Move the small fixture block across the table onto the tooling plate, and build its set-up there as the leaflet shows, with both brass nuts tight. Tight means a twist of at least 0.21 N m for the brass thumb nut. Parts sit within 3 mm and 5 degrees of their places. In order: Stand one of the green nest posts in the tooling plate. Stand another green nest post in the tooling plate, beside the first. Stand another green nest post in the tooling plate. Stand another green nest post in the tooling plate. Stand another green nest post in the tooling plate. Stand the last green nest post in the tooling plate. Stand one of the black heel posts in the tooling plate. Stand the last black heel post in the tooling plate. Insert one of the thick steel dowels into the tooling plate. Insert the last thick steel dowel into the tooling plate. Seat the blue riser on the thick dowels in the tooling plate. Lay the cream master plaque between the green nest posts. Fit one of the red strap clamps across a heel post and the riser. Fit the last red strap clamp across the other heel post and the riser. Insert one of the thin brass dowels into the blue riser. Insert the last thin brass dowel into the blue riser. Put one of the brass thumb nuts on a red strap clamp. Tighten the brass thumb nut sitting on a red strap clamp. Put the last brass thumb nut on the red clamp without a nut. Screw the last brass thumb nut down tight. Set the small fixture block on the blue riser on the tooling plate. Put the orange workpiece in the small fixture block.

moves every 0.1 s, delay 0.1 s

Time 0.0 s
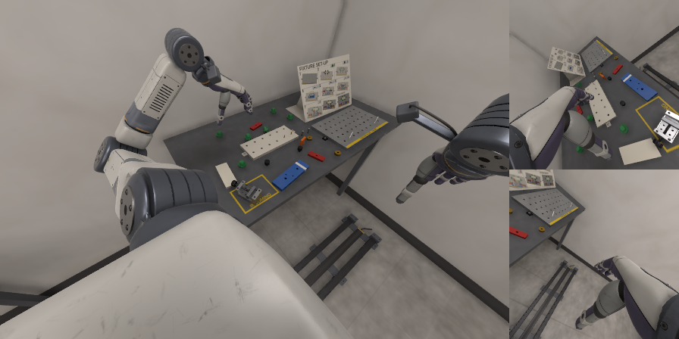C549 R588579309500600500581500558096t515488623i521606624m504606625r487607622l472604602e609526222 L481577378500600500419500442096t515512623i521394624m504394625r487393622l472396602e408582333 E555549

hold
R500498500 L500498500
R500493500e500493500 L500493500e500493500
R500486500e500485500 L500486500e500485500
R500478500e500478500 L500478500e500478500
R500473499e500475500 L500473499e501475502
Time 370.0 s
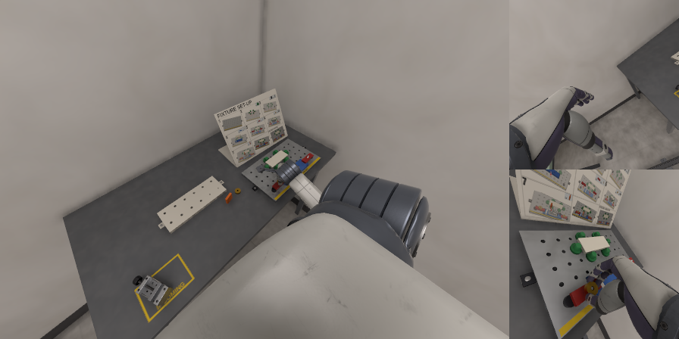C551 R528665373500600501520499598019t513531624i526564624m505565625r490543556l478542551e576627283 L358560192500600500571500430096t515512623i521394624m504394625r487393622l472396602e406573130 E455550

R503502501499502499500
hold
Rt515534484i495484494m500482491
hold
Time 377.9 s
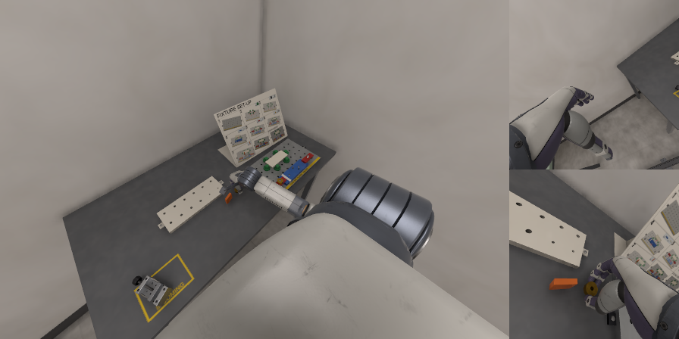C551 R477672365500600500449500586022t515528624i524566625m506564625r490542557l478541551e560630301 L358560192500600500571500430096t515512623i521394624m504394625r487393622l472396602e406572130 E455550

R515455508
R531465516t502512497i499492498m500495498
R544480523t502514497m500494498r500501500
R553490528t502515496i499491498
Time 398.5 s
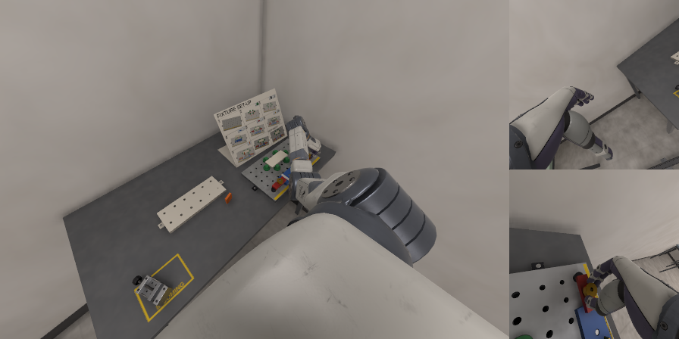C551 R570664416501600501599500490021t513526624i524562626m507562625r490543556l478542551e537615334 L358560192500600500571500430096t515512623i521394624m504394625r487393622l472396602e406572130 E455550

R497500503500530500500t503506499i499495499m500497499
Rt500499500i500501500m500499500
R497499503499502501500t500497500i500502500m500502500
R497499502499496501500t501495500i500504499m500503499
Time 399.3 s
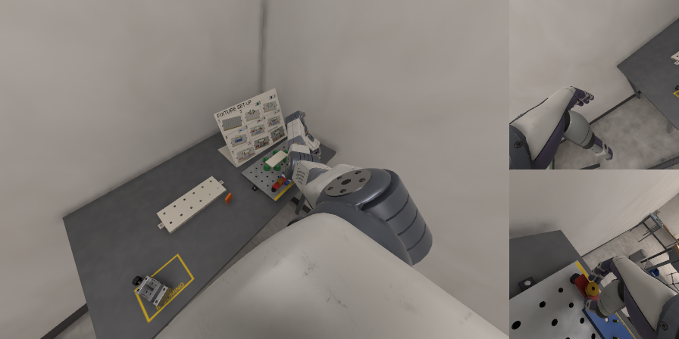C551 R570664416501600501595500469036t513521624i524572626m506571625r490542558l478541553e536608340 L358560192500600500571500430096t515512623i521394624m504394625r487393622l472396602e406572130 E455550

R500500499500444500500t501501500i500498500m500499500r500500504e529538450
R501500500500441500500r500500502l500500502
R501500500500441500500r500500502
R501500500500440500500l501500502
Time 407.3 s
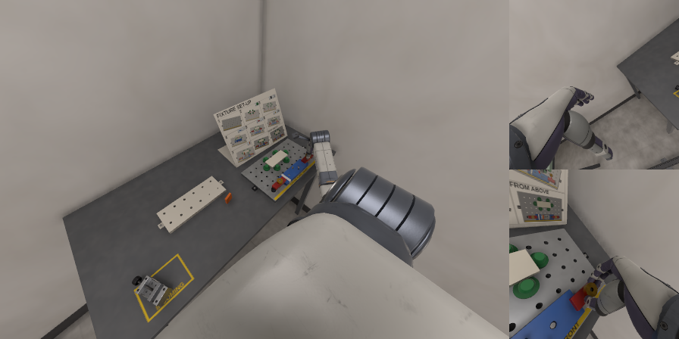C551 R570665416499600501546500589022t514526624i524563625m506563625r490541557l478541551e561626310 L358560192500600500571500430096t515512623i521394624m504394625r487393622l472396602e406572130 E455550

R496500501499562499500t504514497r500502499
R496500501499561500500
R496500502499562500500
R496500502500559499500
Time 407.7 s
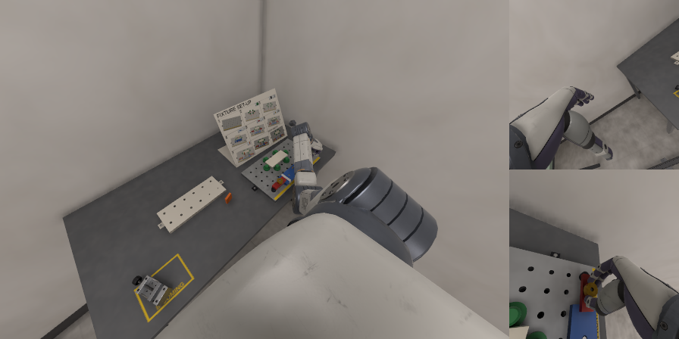C551 R570665416499600502596500527022t514526624i524563625m506563625r490543556l478541551e541624323 L358560192500600500571500430096t515512623i521394624m504394625r487393622l472396602e406572130 E455550

R496500503499550499500
R496500503499542500500
R497500503499535501500t503509498i499495498m500492497
R497499503500521500500t501502499i500498499m500497499
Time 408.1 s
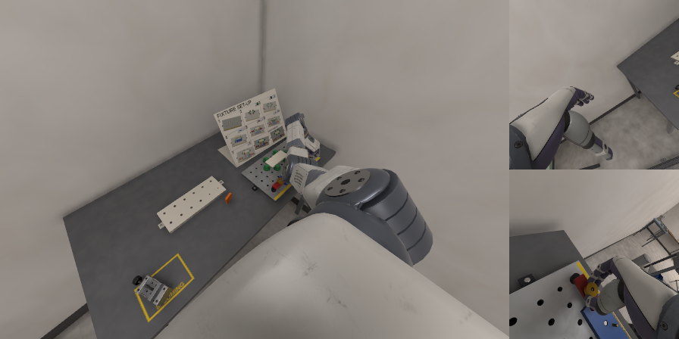C550 R570665416501600501595499469021t515527624i524563625m506564626r490543556l478541551e534608341 L358560192500600500571500430096t515512623i521394624m504394625r487393622l472396602e406572130 E455550

Rt500498500i500501500m500501500
R496499502500498500500t500496500i500503500m500502500
R497499501499492501500t500494500i500505500m500503499
R497499500499478501500t500497500
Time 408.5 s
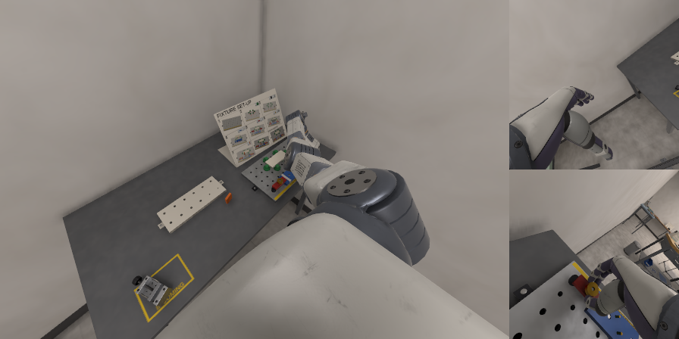C551 R570664416502600502588499453027t514525624i524566625m506569626r490543556l478541551e535601347 L358560192500600500571500430096t515512623i521394624m504394625r487393622l472396602e406572130 E455550

R499500500499465500500
R499501499500454500500
R500500499500446500500
R500500499500441500500e527538449
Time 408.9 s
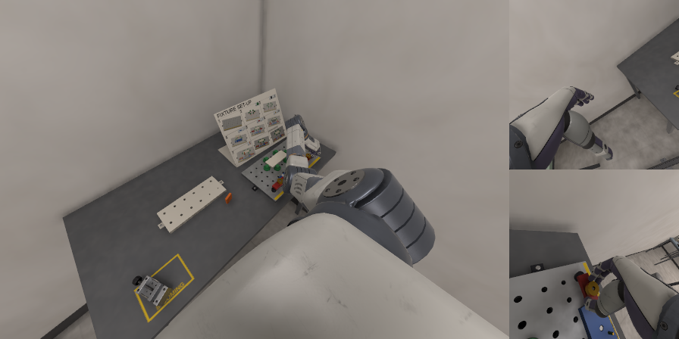C551 R570664416501600501600499491032t514523624i524569625m505570625r490543556l478541551e534615335 L358560192500600500571500430096t515512623i521394624m504394625r487393622l472396602e406572130 E455550

R500500500500440499500
R501500500500440500500
R501500500500439500500i500502500m500502500r500498504l500500503
R501499500500440500500r500499504l500499503
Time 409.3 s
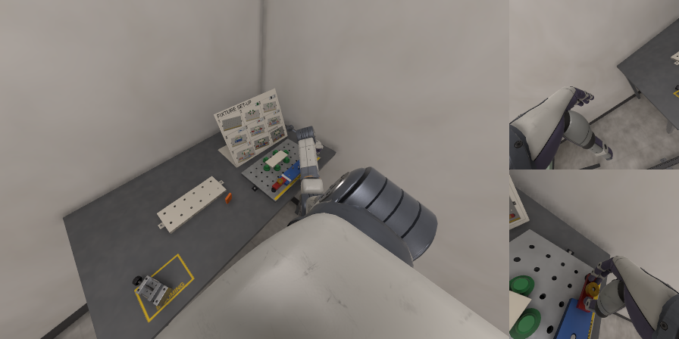C551 R569665416500600500569500572032t514523624i524569625m506569625r490543556l478541551e546627317 L358560192500600500571500430096t515512623i521394624m504394625r487393622l472396602e406573130 E455550

R501499500500439500500m501501500r500499503
R501500500500440501500r500498504l501498503
R502500501500441502500r500498504l501498503
R502500501499441502500l501499503
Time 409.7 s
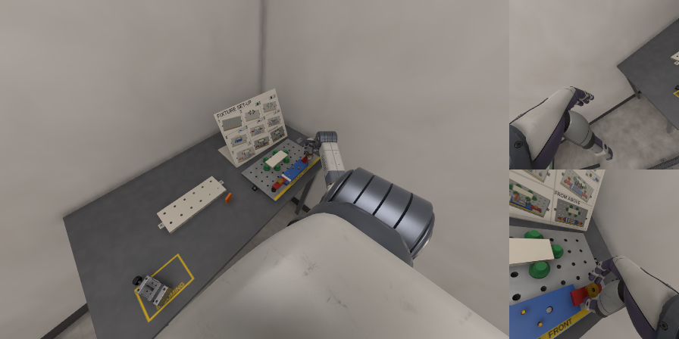C551 R569665416501600500494500600033t514523624i524571625m506571625r490540561l478539555e567624310 L358560192500600500571500430096t515512623i521394624m504394625r487393622l472396602e406573130 E455550

R502499502500443501500r500500502
R501499502500444501500t501504500i500495500m500495500r500500503l500500503
R501499502500448501500
R500498502499452501500i500495500m500495500
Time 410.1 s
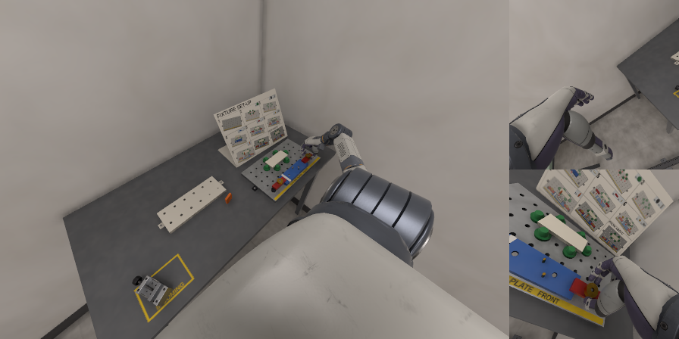C551 R570665416501600500427501568030t515524624i524569625m507568625r490540565l479539559e579611320 L358560192500600500571500430096t515512623i521394624m504394625r487393622l472396602e406573130 E455550

R501498501499463501500t500498500i500495500m500495500
R501497501499480501500t499498500i500495500m500495500
Ri500495500m500495500
Ri500499500m500495500
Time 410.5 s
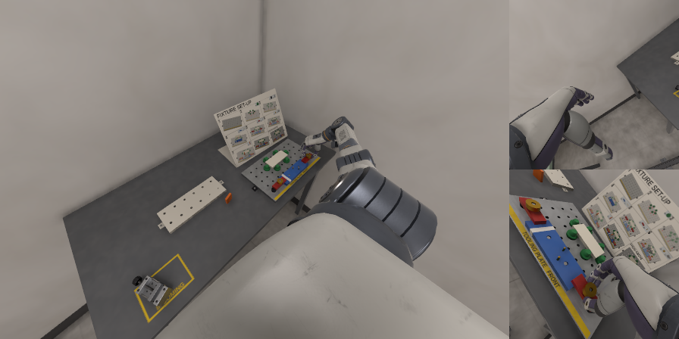C551 R570665416501600500405501533026t516522624i524563626m507562625r490540566l479539560e575599335 L358560192500600500571500430096t515512623i521394624m504394625r487393622l472396602e406573130 E455550

Rt499501500i499498500m500499500
Rt500507499i499496498m500497498r500500499l500501499
Rt501512498i499493498m499495497r500500497l501500497
R501500500500503500500t501515497i499491498m499493497l501500497
R500500500500517500500i499492498r500500497l501501497
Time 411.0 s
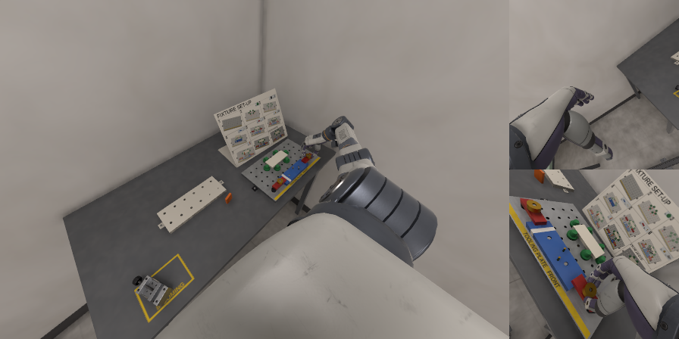C551 R570665416501600499405501533023t515524624i524562625m506561625r490540565l479539559e574598336 L358560192500600500571500430096t515512623i521394624m504394625r487393622l472396602e406573130 E455550

R500501499500533500500t501512498r500500497l501500497e514532459
R500501498501546500500t501511498r500500497l500500498
R500501499501552501500t502513498r500500497l500500498e499541451
R499501499501556501500t503515497i498492498m500493497r500500497l500500498e486540457
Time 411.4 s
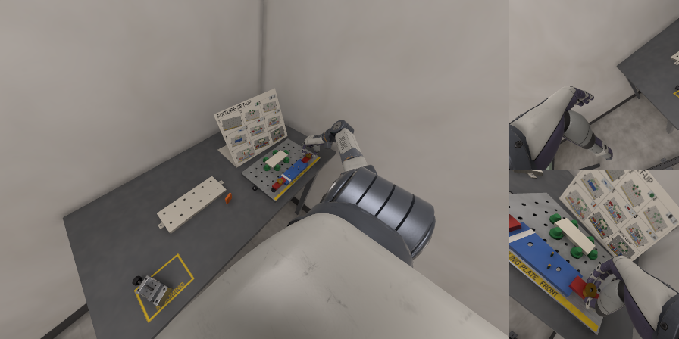C551 R570665416501600499424501564022t514524624i524561626m506561625r490540561l479539555e578608324 L358560192500600500571500430096t515512623i521394624m504394625r487393622l472396602e406573130 E455550

R499501499501560500500m500492497l500501498
R499501498500560500500r500501498l500501498e465532477
R498501499500561500500t504514496
R497502499500561500500
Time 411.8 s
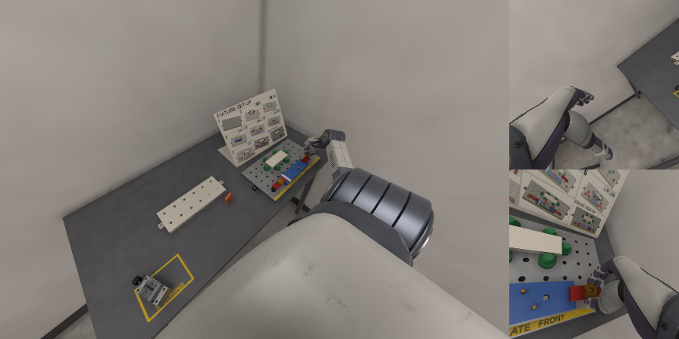C551 R570665416500600500490500599022t513525624i524562626m506562626r490540558l479540552e571621311 L358560192500600500571500430096t515512623i521394624m504394625r487393622l472396602e406572130 E455550

R496501500500563499500t505513497i498491497m500491496r499501499l500501499
R496501500500562500500
R495501500500562500500
R495501501500563500500r500502499
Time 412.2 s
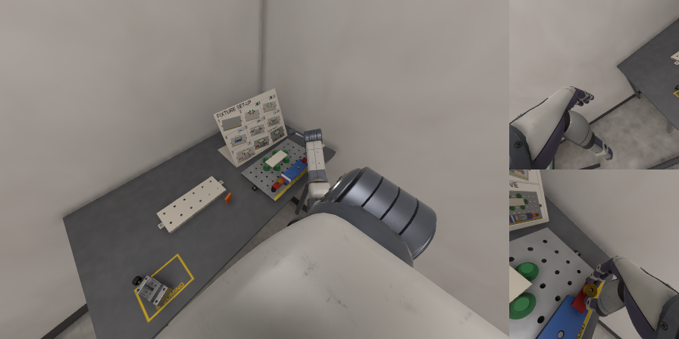C551 R570665416499600501566499575022t514525624i523561626m506562626r490541557l478541551e549627314 L358560192500600500571500430096t515512623i521394624m504394625r487393622l472396602e406572130 E455550

R495501501499563499500
R495501502499560500500
R495501502499552500500
R495501503499544500500
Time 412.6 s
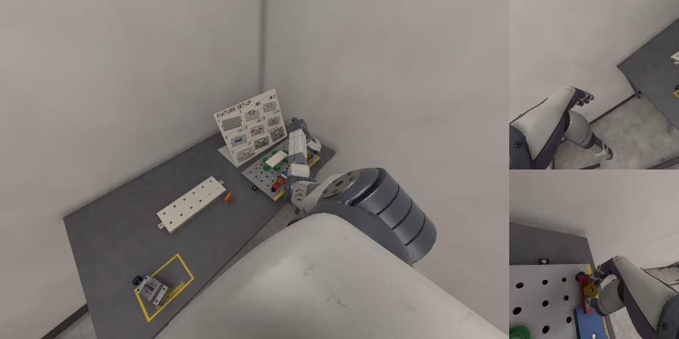C550 R570665416500600502600500502021t514526624i523562626m506563626r490543556l478541551e534618332 L358560192500600500571500430096t515512623i521394624m504394625r487393622l472396602e406573130 E455550

R495501503499537500500t503510498i499492498m500491497
R495500503500525501500t501504499i500497499m500496499
R495500503500511501500t500499500i500501500m500500499
R495500503500500501500t500496500i499502499m500501499
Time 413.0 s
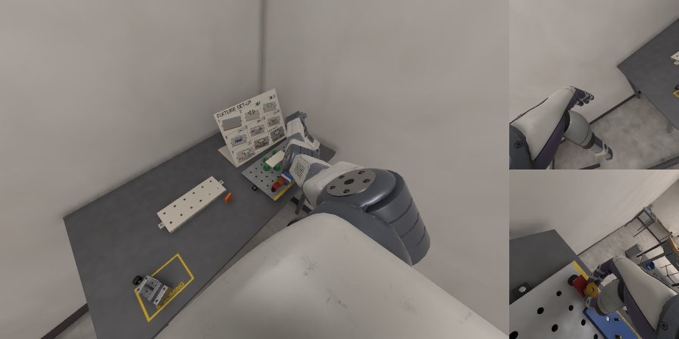C550 R570665416502600501588499453022t514526624i524562626m507564626r490543556l478541551e534601347 L358560192500600500571500430096t515512623i521394624m504394625r487393622l472396602e406573130 E455550

R496499502499495500500t500494500i499503499m500502499
R497499501499482500500i499508499m500505499r500500503l500500502
R498500501499468500500t500499500i500507499r500499504l500499503
R498501499499457501500i500504500m500503499r500497505l501498506
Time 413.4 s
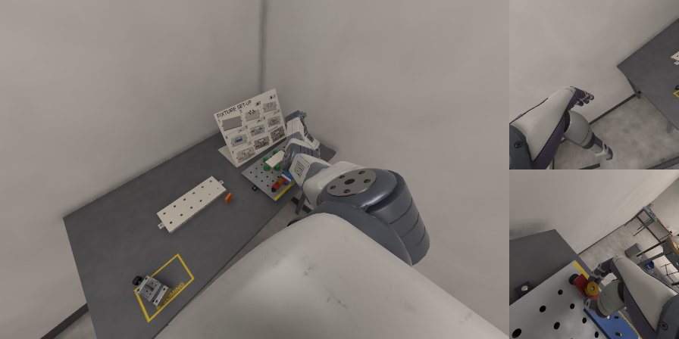C551 R570664416502600501591499459032t514522624i523568626m507570626r490543557l478541551e533603345 L358560192500600500571500430096t515512623i521394624m504394625r487393622l472396602e406573130 E455550

R500500499500449500500i501500500m500500499r500498505
R500500499500442500500t501501500m500499500r500500504l500500503e522543448
R500500499500439500500i500498500r500501503l500500502
R500500499500438500500i500499500r500500502l500500502
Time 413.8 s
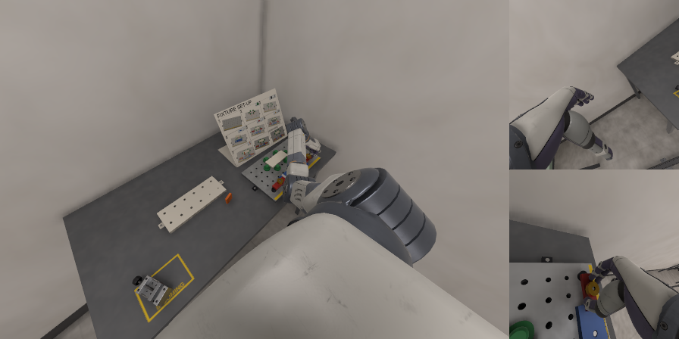C551 R570665416500600501597499523035t514522624i524572625m507572625r490540563l479540557e536621327 L358560192500600500571500430096t515512623i521394624m504394625r487393622l472396602e406572130 E455550

R501500500500438500500m500499500r500500502
R501500500500437500500e558502471
R502499501500438501500r500500501
R502500500500437501500
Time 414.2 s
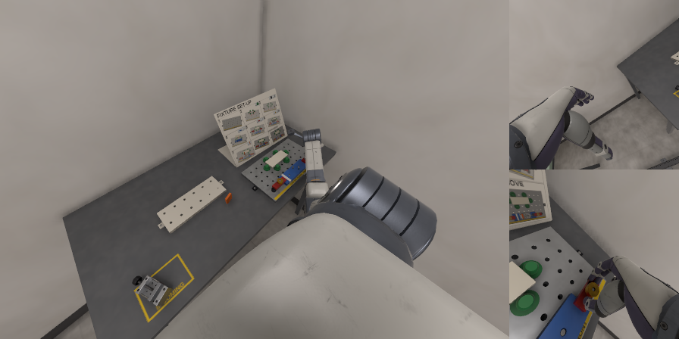C551 R569665416501600500557500582033t515523624i524571625m507571625r490541565l478539559e553628312 L358560192500600500571500430096t515512623i521394624m504394625r487393622l472396602e406572130 E455550

R502499501500438502500
R501500501500440502500e540469517
R501499502500441502500
R500500501500441501500t500502501i500496500m500496500
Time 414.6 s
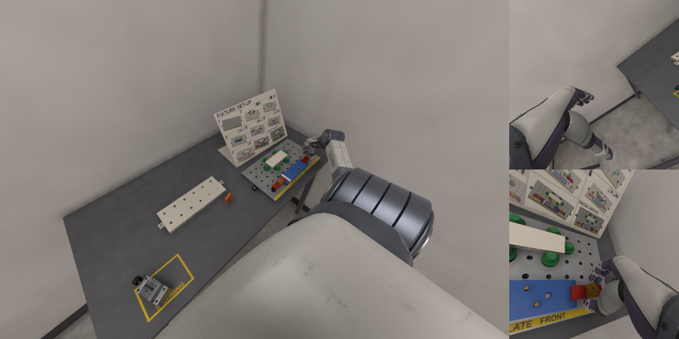C551 R569665416501600499477501597033t515523624i524571625m507571625r490541566l478540559e574618313 L358560192500600500571500430096t515512623i521394624m504394625r487393622l472396602e406572130 E455550

R501498502500448501500t500504501i500495500m500495500
R501498502500457502500t500504500i500495500m500495500
R501499502499464501500t500499500i500495500m500495500
R501499501499469501500i500495500m500495500
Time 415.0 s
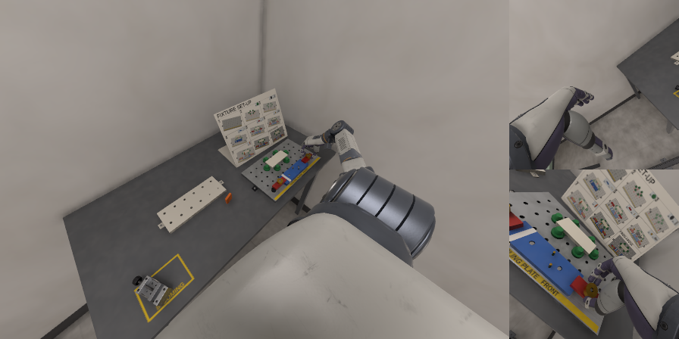C551 R570665416501600500414501551027t515524625i524566625m507566625r490541566l478540559e576605328 L358560192500600500571500429096t515512623i521394624m504394625r487393622l472396602e406573130 E455550

R501498500499481500500i500495500m500495500
R501498500500492500500i500499500m500495500
R501499499m500497500
Rt500508499i499496499m500498499
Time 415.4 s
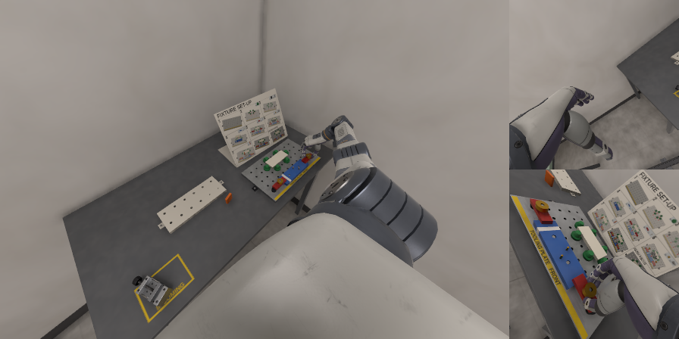C551 R570665416501600500403501525025t516522625i524563626m507561626r490541566l478540559e572595340 L358560192500600500571500430096t515512623i521394624m504394625r487393622l472396602e406573129 E455550

Rt500513497i499493498m499495497r500500497l501500498
Rt501516496i499491497m499493496
Ri498490497m499492496r500500497l501500497
R500500500500508500500t503523493i497486495m500488494r500500497
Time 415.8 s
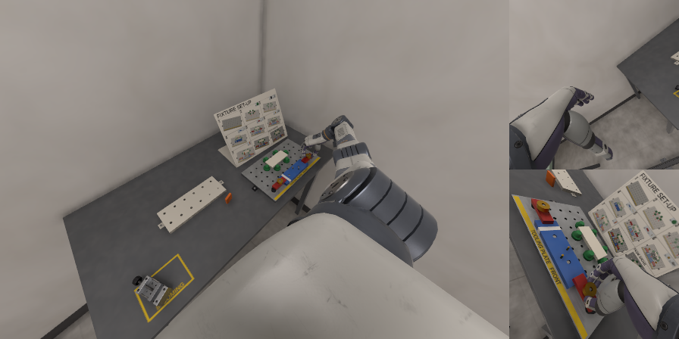C551 R570665416501600500403501524022t515525624i524563626m506561626r490541564l479540558e571596340 L358560192500600500571500430096t515512623i521394624m504394625r487393622l472396602e406573130 E455550

R500500500500521500500t503525492m500488494l500500498
R500500499500530500500i498486495r500500497l500500498
R500500499500535501500t503525492r500500497l500500498
R500501499500542501500t504529490i498484494m499487494l500501498e507534456
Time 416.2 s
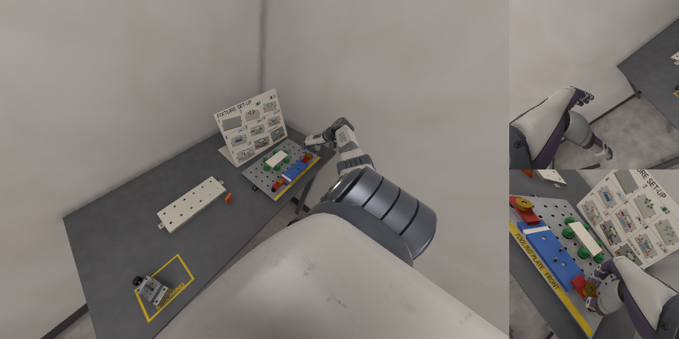C551 R570665416501600500411501545021t514526624i524562625m507560625r490540561l479540555e576603331 L358560192500600500571500430096t515512623i521394624m504394625r487393622l472396602e406573130 E455550

R499501498501551500500t505533487i497482493m499484492r500501497l500501498
R498500498501557500500t506535486i496481493l500501498
R497500498501558500500m498483492l500501498e481531467
R497501499501559501500r499501499
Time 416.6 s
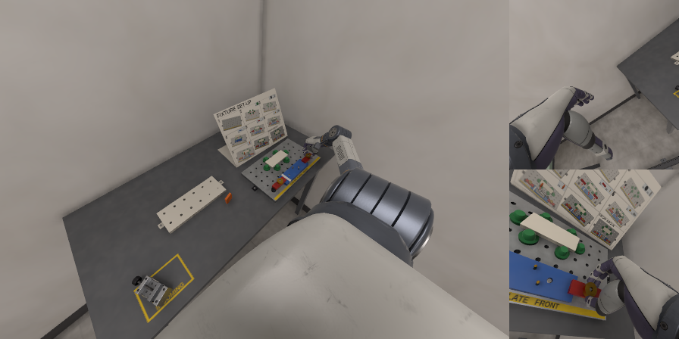C551 R570665416501600500455500589020t513527624i524562625m507561625r490541557l478541552e578615315 L358560192500600500571500430096t515512623i521394624m504394625r487393622l472396602e406572130 E455550

R496501499500561500500t507534486i498480492l500501499
R496501500500564500500
R495501501500565500500r500501499
R494501502500564500500
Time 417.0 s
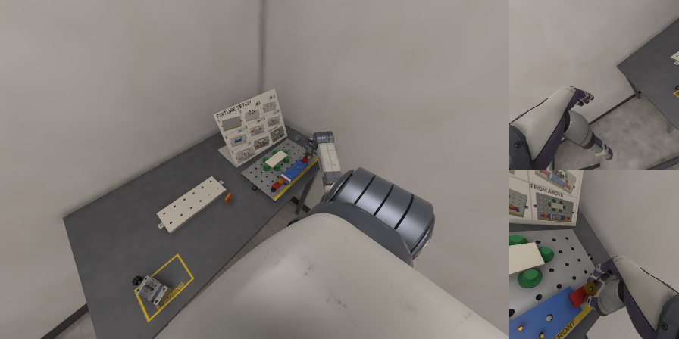C551 R570665416499600500523500597019t514527624i524562626m504560625r490542556l478542551e562626310 L358560192500600500571500430096t515512623i521394624m504394625r487393622l472396602e406573130 E455550

R494500503500564499500m502487493
R494500503499564499500
R494500504500564499500t510533486i494480491
R495500505500558500500
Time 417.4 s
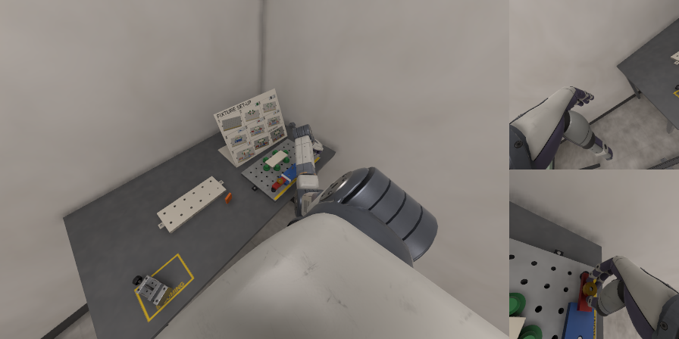C550 R570665416500600501593500536017t511528623i526562625m505559625r490543556l478542551e541624323 L358560192500600500571500430096t515512623i521394624m504394625r487393622l472396602e406573130 E455550

R495500506500548500500
R496500506500540500500t512532487i496478491
R497500506500534500500t509524492i497482494m500488495
R497499506500521501500t503508498i499494498m500496498
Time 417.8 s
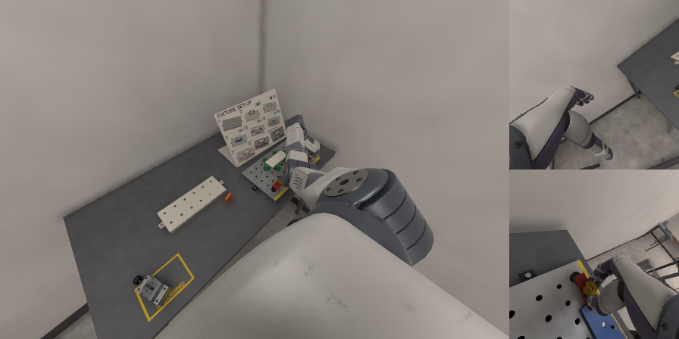C550 R570665416501600501597499475018t512529623i524564626m505560625r490543556l478542551e534609341 L358560192500600500571500429096t515512623i521394624m504394625r487393622l472396602e406573131 E455550

Rt499499500i499501500m500501500
R498499506500499501500t499496500i499502500m500502500
R499498505500493500500t500494500i499503500m501503500
R499499503500479500500t502493500i499506499m501507499r500500503l500498504
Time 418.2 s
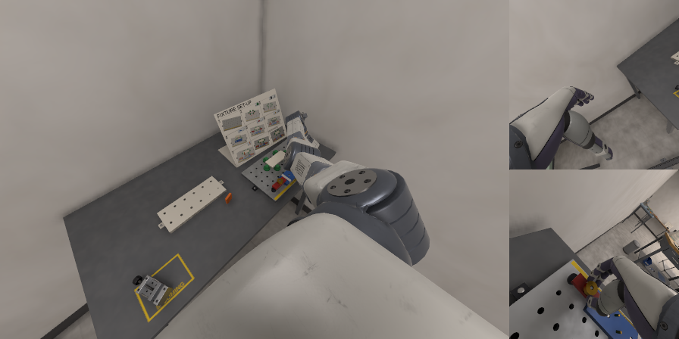C551 R570665416501600501587499452023t511527623i525567626m505565626r490543556l478542551e535601347 L358560192500600500571500430096t515512623i521394624m504394625r487393622l472396602e406573130 E455550

R498499502499466500500t503497501i499505499m502506499r500499504l500499503
R498500500499455500500i499503499m502505499r500498507l501498506
R499500499499447500500i499500500m501501500r500499504l501500503
R500500498500441500500t501501500i500499500m500499500r500501504l500500503e526541447
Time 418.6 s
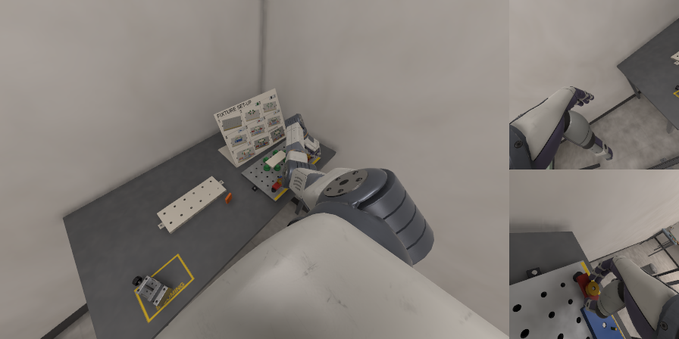C551 R570665416501600501599499489035t514522624i524572625m507572625r490541560l478540555e534614336 L358560192500600500571500430096t515512623i521394624m504394625r487393622l472396602e406573130 E455550

R500499499500438500500r500500502l500500502
R501500500500436500500r500500502
R501501500500436501500m500499500
R501500500500437501500r500499501l501500501
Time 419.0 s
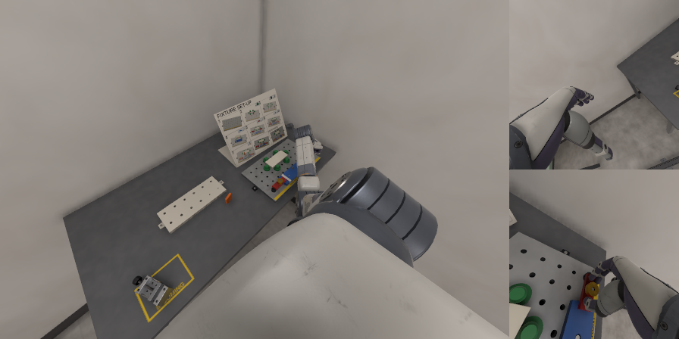C551 R569665416501600500583499556034t515523624i524571625m507572625r490541564l478540558e546627317 L358560192500600500571500430096t515512623i521394624m504394625r487393622l472396602e406573130 E455550

R500499500500437501500r500499501
R501499501500437501500l500499501
R501500501500439501500r500500501l500499501
R502500501500440502500
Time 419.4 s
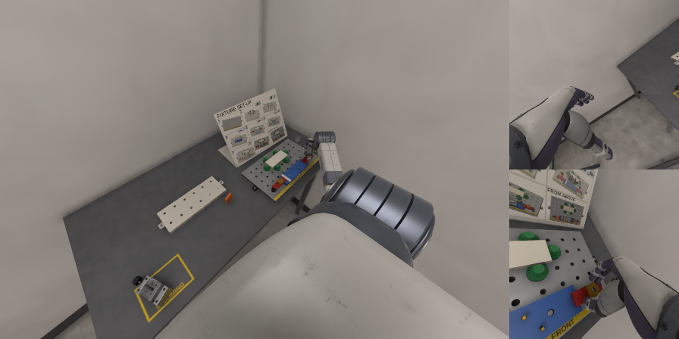C551 R569665416501600499501501600033t515523624i524571625m507571625r490540565l479540559e568623310 L358560192500600500571500430096t515512623i521394624m504394625r487393622l472396602e406573130 E455550

R501500501500442502500
R501499502500442502500t500501500i500498500m500498500
R500498502500452501500t500504500i500496500m500495500
R501498502500467501500i500496500
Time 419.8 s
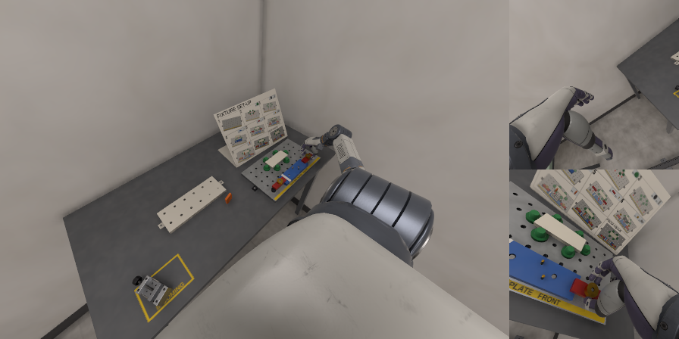C551 R570666416501600500429501571033t515523624i524571625m507570625r490540566l479539560e578610321 L358560192500600500571500430096t515512623i521394624m504394625r487393622l472396602e406573130 E455550

R501498501499477501500t500499500i500496500m500495500
R500499501499481501500i500496500m500495500
R500499501500481501500i500496500m500495500
R500500500500481500500i500495500m500495500
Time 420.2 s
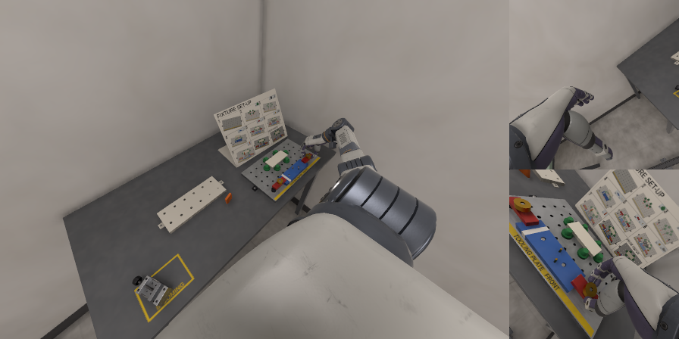C551 R570665416500600500408500539027t515523624i524566625m507564625r490540566l479539560e575601334 L358560192500600500571500430096t515512623i521394624m504394625r487393622l472396602e406573130 E455550

R501499500500482500500i500495500m500495500
R501499499499489499500t501503500i500499500m500499500
R501500499499495500500t501515497i499493498m499494497r500500498l500501498
Rt503528492i498487495m499489494r500500497l501500497e498498502
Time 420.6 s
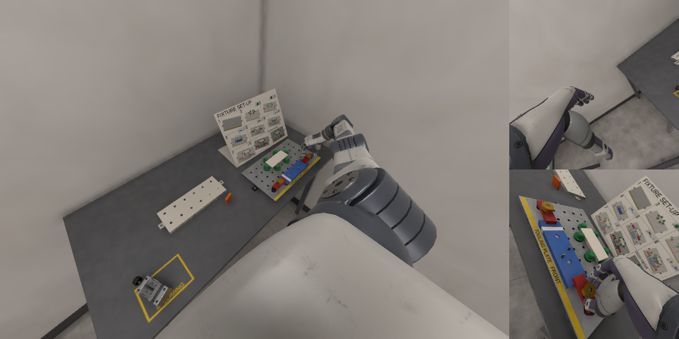C551 R570665416500600500402500519025t515522624i524563626m507560626r490540566l479539560e569590345 L358560192500600500571500430096t515512623i521394624m504394625r487393622l472396602e406573130 E455550

R501500499500500500500t504535487i497481492m499484491l501500497e502503498
Rt503530489i497483493m499486493r500500497l501501497e503507495
Rt504532488i496480493m499483492r500500497l501500497
R500499499t505534486i496479492r500500497l500500498
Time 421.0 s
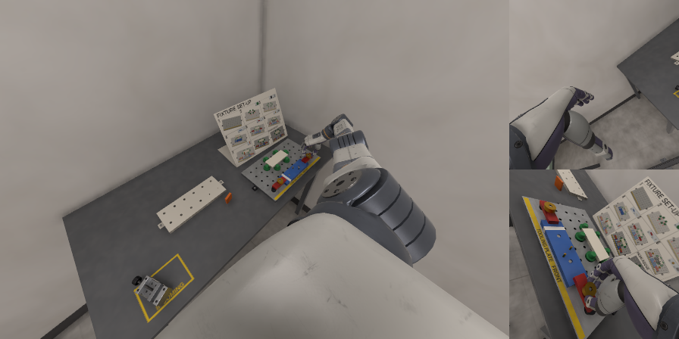C551 R570665416500600500401500517019t514527624i524563625m506559625r490540563l479539557e568589345 L358560192500600500571500430096t515512623i521394624m504394625r487393622l472396602e406572130 E455550

Ri497479492r500500497l500500498
Rl500500498
Rr500501497l500501498
R500500499500504500500
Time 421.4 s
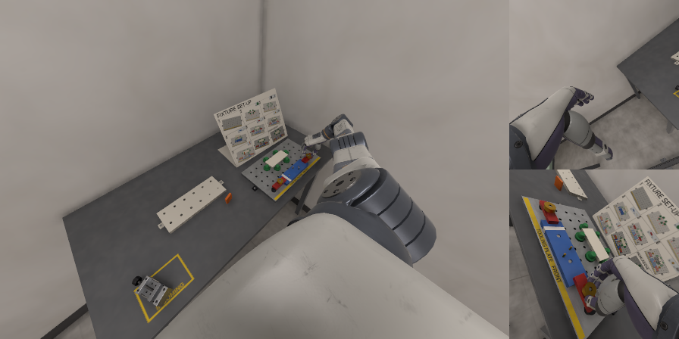C551 R570665416500600500401500517019t514527624i524563626m507559625r490540559l479540553e568590345 L358560192500600500571500430096t515512623i521394624m504394625r487393622l472396602e406572130 E455550

R500501499500511500500
R500500499500517500500r499501499l500501499e515534469
R500500499500520500500
R501501499500521500500
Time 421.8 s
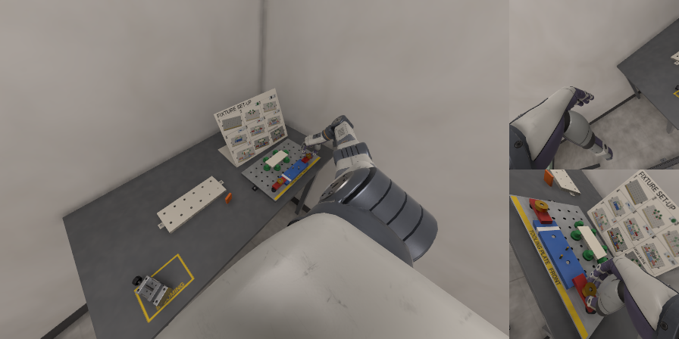C551 R570665416500600500404501529018t511527624i524562625m507559625r490541557l478541552e572597338 L358560192500600500571500430096t515512623i521394624m504394625r487393622l472396602e406572130 E455550

R500501499500522500500t509534486m498483491r500501499
R500501499500531500500
R499501499500545500500
R499501499501555500500e498536452
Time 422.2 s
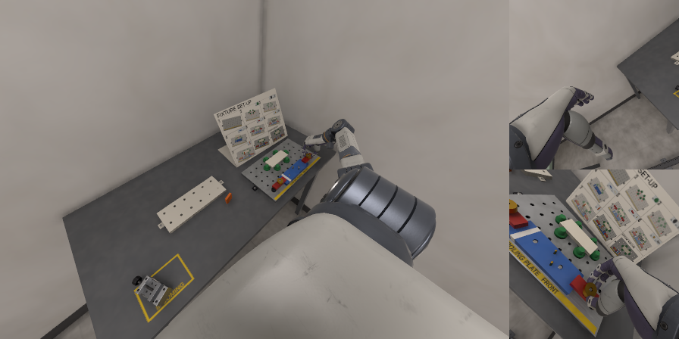C551 R570665416501600499418501557018t511527624i524562625m503557624r490542556l478541551e576607327 L358560192500600500571500430096t515512623i521394624m504394625r487393622l472396602e406572130 E455550

R499501498501559500500t510534486m502486493r500501499
R498501498501559501500e474532470
R497501499501559501500
R496501499501560500500
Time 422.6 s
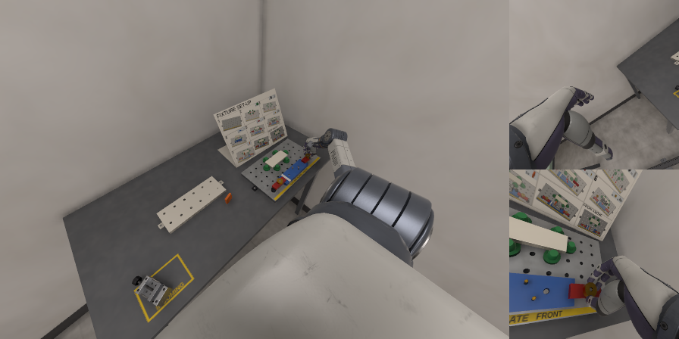C551 R570665416500600500478500598017t512527624i524562625m503557625r490543556l478541551e573620312 L358560192500600500571500430096t515512623i521394624m504394625r487393622l472396602e406573130 E455550

R496501500500560500500
R495502500500561500500
R495502501500560500500
R494502502500560499500
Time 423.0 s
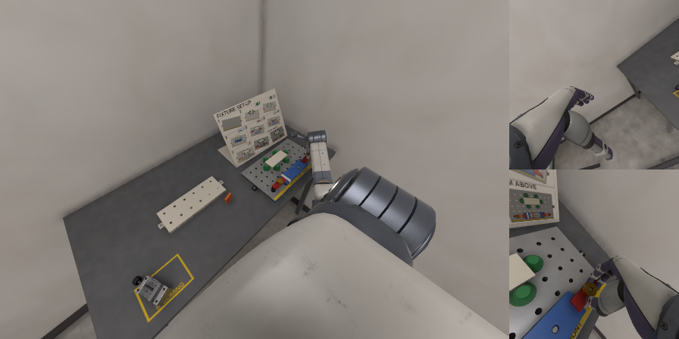C551 R570665416499600500546500589017t512527624i524562625m503557625r490543556l478541551e553627313 L358560192500600500571500430096t515512623i521394624m504394625r487393622l472396602e406573130 E455550

R494502503500559499500
R494501503500546499500t511534486i496479491
R495501503500525500500t513533486m502483491
hold
